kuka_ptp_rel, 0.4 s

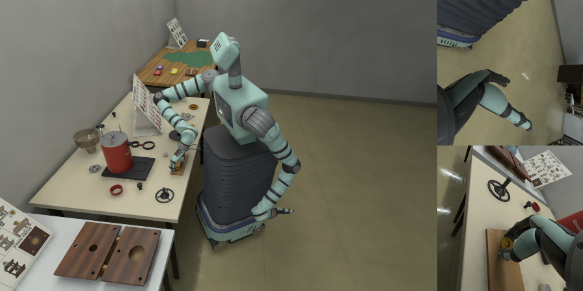R joints 79 30 -97 120 51 -96 132, 380 12 740, 0 0 -100, 95 31 0, 23, tips 13 20 104, 18 55 105, 3 56 105. L joints -30 17 0 84 58 -136 -2, -131 397 584, -89 45 6, 31 50 81, 81, tips 13 10 103, 18 -89 104, 3 -90 105. Torso joints 188. Base. Camera 597 922 1633, -35 -70 -62, -91 41 5

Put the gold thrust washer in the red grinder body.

R: PTP_REL {A1 3.02, A2 2.77, A3 3.09, A4 4.36, A5 5.59, A6 -2.61, A7 -0.03}
R: GRIP(8.1)
R: SET_thumb({thumb_x 0.5, thumb_y -2.5, thumb_z 0.5})
R: SET_index({index_x -0.7, index_y 1.2, index_z 0.2})
R: SET_middle({middle_x 0.0, middle_y -1.7, middle_z -0.3})
